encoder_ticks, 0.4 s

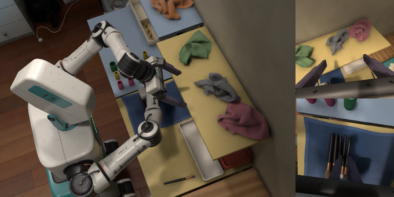R joints 89 -16 -106 58 97 -77 -16, 444 138 31, 0 0 -100, 100 -1 0, 18. L joints 120 6 -69 82 -99 99 -119, 503 -53 463, 62 -17 -77, -26 -96 0, 128. Torso joints 302. Base. Camera 267 -600 1515, 9 46 -88, 93 -35 -9
3063,1864,847,2711,3156,1175,1869,18,3411,2121,1259,2982,919,3171,693,128,302,0,0,2048

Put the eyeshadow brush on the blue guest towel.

3078,1871,859,2722,3162,1163,1895,18,3411,2121,1259,2982,919,3171,693,128,302,0,0,2048
